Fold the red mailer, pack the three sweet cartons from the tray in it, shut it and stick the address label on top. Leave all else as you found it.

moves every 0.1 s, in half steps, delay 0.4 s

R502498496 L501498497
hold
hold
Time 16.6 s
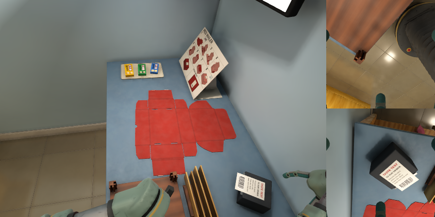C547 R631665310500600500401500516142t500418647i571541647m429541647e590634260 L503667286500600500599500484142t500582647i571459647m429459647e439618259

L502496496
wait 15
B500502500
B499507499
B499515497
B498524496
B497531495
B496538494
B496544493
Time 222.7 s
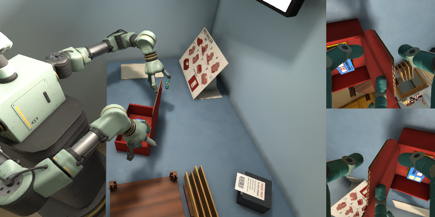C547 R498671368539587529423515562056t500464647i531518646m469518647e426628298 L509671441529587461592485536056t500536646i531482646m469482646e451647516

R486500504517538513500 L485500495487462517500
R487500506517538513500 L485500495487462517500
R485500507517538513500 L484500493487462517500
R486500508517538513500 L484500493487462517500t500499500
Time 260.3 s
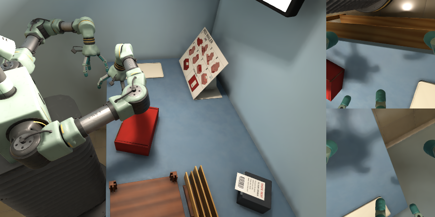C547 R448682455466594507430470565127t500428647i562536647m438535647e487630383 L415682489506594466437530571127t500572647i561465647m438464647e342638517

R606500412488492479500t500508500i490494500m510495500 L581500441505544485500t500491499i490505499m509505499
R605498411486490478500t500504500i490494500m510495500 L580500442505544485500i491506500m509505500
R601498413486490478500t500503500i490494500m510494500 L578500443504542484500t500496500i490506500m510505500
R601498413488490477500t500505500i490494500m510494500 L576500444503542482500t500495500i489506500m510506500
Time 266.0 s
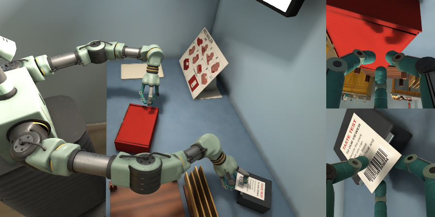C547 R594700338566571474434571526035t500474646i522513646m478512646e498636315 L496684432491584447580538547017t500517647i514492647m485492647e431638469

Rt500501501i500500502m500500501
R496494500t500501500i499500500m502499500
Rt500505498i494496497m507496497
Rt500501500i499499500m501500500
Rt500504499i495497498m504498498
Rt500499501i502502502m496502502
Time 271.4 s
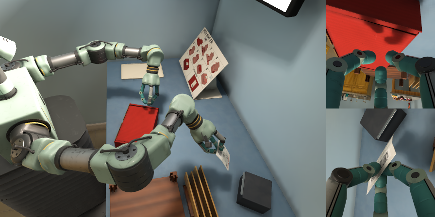C547 R565666357568570479433571522000t500492646i506503646m494503645e491613309 L496684432491584447580539547017t500517647i514492647m485492647e431638468

R383502569501494502500
R383500569500494500500
R383500569500494500500
R383500569500494500500e491464590
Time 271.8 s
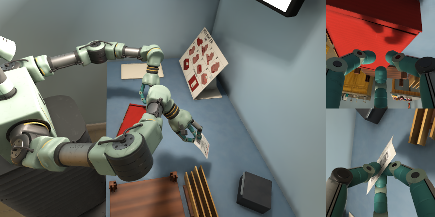C547 R543666371568571481432571519000t500492646i506503646m494503645e490607315 L496684432491584447580538547017t500517647i514492647m485492647e431638468

R383502569500494500500e488466596
R383500569500494500500
R382502567498494501500
R383502569499494503500
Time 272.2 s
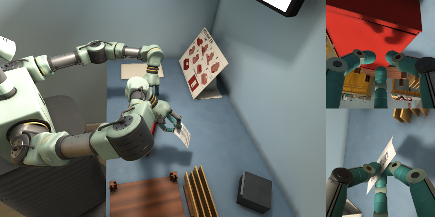C547 R523667383569570484432571517000t500492646i506503646m494503645e489601327 L496684432491584447580538547017t500517647i514492647m485492647e431638468

R383502569499494503500
R383502569501494502500
R384500568500494500500
R412500549
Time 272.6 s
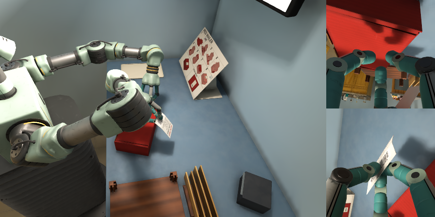C547 R506667394570570486431571515000t500492646i506503646m495503645e487597340 L496684432491584447580538547017t500517647i514492647m485492647e431638468

R451498527
R484498508
hold
hold
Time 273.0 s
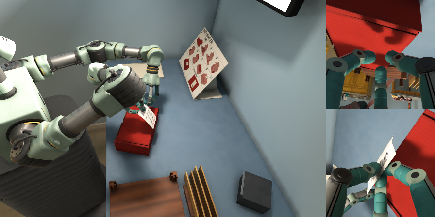C547 R487668406570570488431571512000t500492646i506503646m494503645e483595359 L496684432491584447580538547017t500517647i514492647m485492647e431638468

hold
hold
hold
R502498499
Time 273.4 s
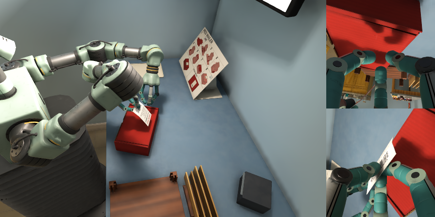C547 R484668408570571488430571512000t500492646i506503646m494503645e480595365 L496684432491584447580538547017t500517647i514492647m485492647e431638468

hold
hold
hold
R497498499
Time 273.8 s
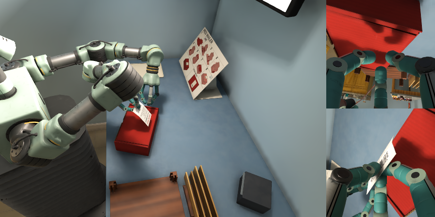C547 R484668408570571488430571512000t500492646i506503646m494503645e480595365 L496684432491584447580538547017t500517647i514492647m485492647e431638468

hold
R497506499
R497524499
R496544500
R489552502
R479552504 L494502483
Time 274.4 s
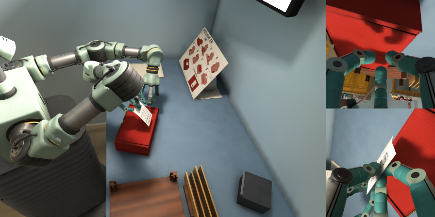C547 R484668408570571488430571512000t500492646i506503646m494503645e480595365 L496684432491584447580538547017t500517647i514492647m485492647e431638468

R467548504501500497500 L488512446
R460546503500500496500 L481522411
R458548504500500493500 L479530396
R464552506499500491500 L481530404
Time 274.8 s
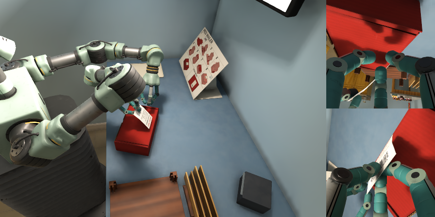C547 R483676408570571488430571512000t500492646i506503646m494503645e482601370 L496684432491584447580538547017t500517647i514492647m485492647e431638468

R470556504498500489500 L486530427
R479550504498500489500 L490530450
R487532501 L493530474
Rt500507497i492496496m507496496 L495526489
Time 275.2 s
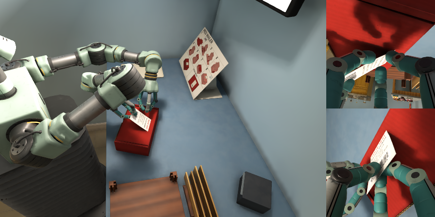C547 R478683409571569488432572512000t500492646i506503646m494503645e481605377 L494688420491584447580538547017t500517647i514492647m485492647e431641469

Rt500501499i499499499m501499499 L496516498
Rt500499500i501501500m499501500 Lt500503501
Rt500497500i502501500m498501500 Lt500505502
Rt500497500i503502500m497501500 Lt500507503
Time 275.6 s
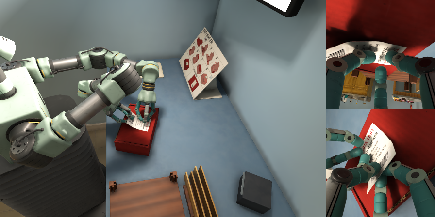C547 R474692410575565488436576511000t500492646i506503646m495503645e477612387 L492693410491584447580538547017t500516647i514492647m485492647e432646467

Rt500494500i507504500m494503500 Lt500508503
Ri509505501 Lt500509504
Ri510505502m495503501 Lt500510504
Ri510504502 Lt500510505
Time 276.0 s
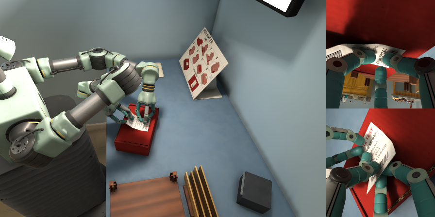C547 R474692410575564488437576511002t500489647i507504646m493505646e477612388 L493694410491584446580538547014t500512644i514492647m485492647e432647467

Ri510503503 Lt500511505
R489496497t500493500i516506502m494503500 Lt500512505
R472492501t500492500i518507502m493504500 Lt500513505
R453488503i519506502 Lt500514505
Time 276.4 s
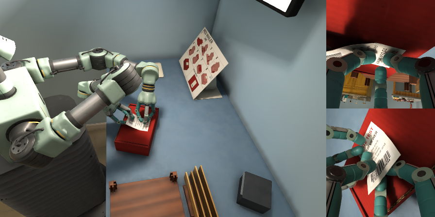C547 R474692410575565488436576511012t500484647i509507645m487508646e477612388 L492694410491584446580538546014t500513644i514492646m485492647e432647467

R441486508i506503500 Lt500515506
R446486507i496499500 Lt500516506
R465490505i492497500 Lt500516506
Lt500516506
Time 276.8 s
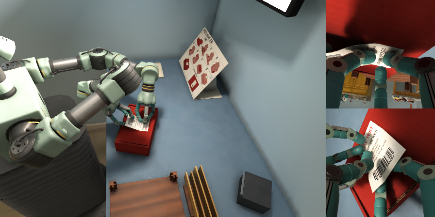C547 R472692410575564488436576511032t500477647i524513647m481511646e475612390 L492694409491584446580538546015t500513645i514492647m485492647e432647467

Lt500517506
hold
Lt500518506
Lt500519506
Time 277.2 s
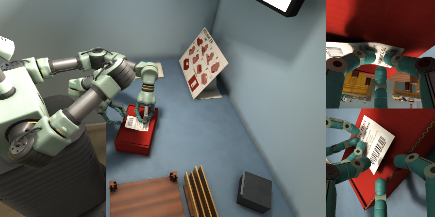C547 R464690411576564488437577511034t500476647i524513647m479512647e471612394 L492694409491584446580538546016t500514645i514492647m485492647e432647467

hold
R502500499 Lt500520506
hold
Lt500520506
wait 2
R525500494501500506500 L502492511
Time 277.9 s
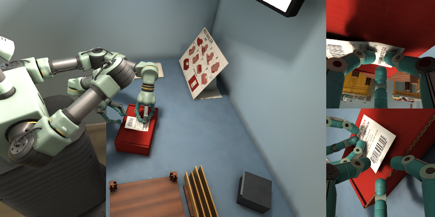C547 R464690411575564488437577511032t500476647i521512647m479512647e471612394 L492694409491584446580538546016t500515645i514492647m485492647e432647467

R548500490501500513500 L505474523t500520506
R569500486501502518500 L509460553
R569500486503500520500 L513452579t500511503
R548506490 L513448598t500497500
R520512495 L511444606t500486497
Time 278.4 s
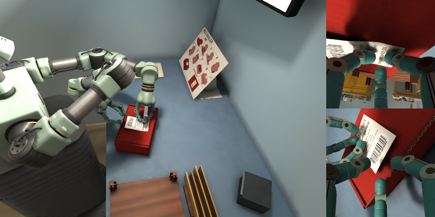C547 R465690411575565488436576511032t500476647i521512647m479512647e472612394 L492694409491584446580538546017t500516646i514492647m485492647e432646467

R502518499 L511448606t500485496
R498518501 L509450603t500489496
R509502499 L506464571
R525482494
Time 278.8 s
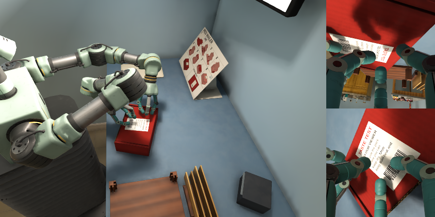C547 R476691409568573488428569512032t500476647i521512647m479512647e483612379 L495687421491584447580539547028t500533651i514492647m485492647e431640468

R545478489i500501500
R555486487
R546500491 L493498497500500500500
R526508496
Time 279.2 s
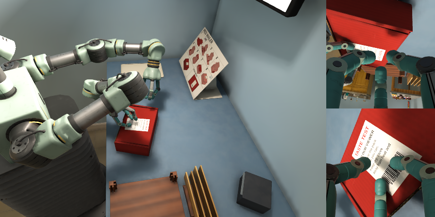C547 R477694409568573489428569512032t500476647i521511647m480512646e484614379 L497679438491584446580539547018t500518647i514492647m485492647e432634465

R507512500
R497510499
R487474494
R479430485
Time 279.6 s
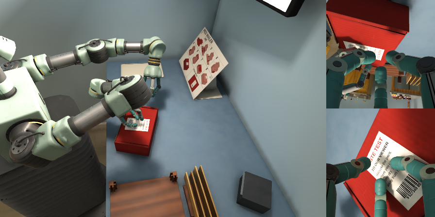C547 R485692407567573488428568512032t500476647i521512647m479512646e487612372 L498678439491584446580538546018t500517647i514492647m485492647e433633463

R464402464
R450400441
R440408424
R441416421
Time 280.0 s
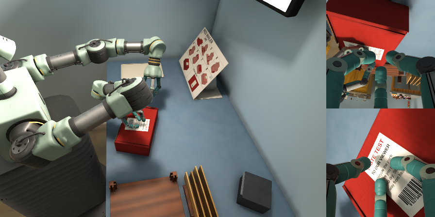C547 R485692407568573489428568512032t500476647i521512647m479512646e487610370 L498678440491584446580539546018t500517647i514492647m485492647e433634463

R457440442
R476466468
hold
hold
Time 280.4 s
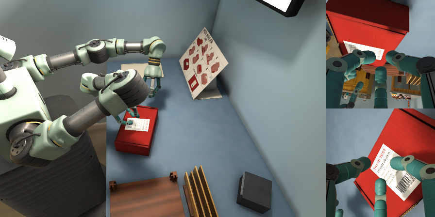C547 R479677399568573489428568512032t500476647i521512647m479512647e484601365 L498678439491584446580539546018t500517647i514492647m485492647e433634463

hold
R497498499
hold
R495498499
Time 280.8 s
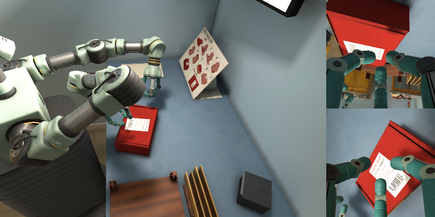C547 R473669392568573489428569512032t500476647i521512647m479512647e482595360 L498678439491584446580539546018t500517647i514492647m485492647e433634463

L489498497
hold
R496498500
hold
hold
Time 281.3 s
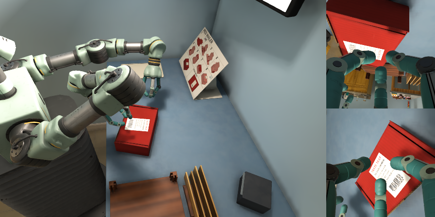C547 R473669392568573489428569512032t500476647i521512647m479512647e482595360 L498678439491584446580539546018t500517647i514492647m485492647e433634463

hold
hold
hold
hold
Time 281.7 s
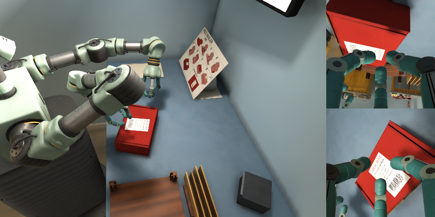C547 R473670392568573489428569512032t500476647i521512647m479512647e482595360 L497678439491584446580539546018t500517647i514492647m485492647e432634464

hold
hold
hold
hold
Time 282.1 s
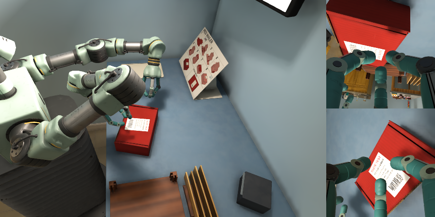C547 R473670392568573489428568512032t500476647i521512647m479512647e482595361 L497678439491584446580539546018t500517647i514492647m485492647e432634464

hold
hold
hold
hold
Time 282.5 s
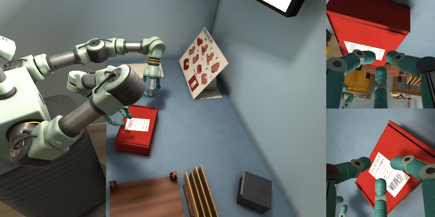C547 R473670392568573489428568512032t500476647i521512647m479512647e482595361 L497678439491584446580539546018t500517647i514492647m485492647e432634464

done
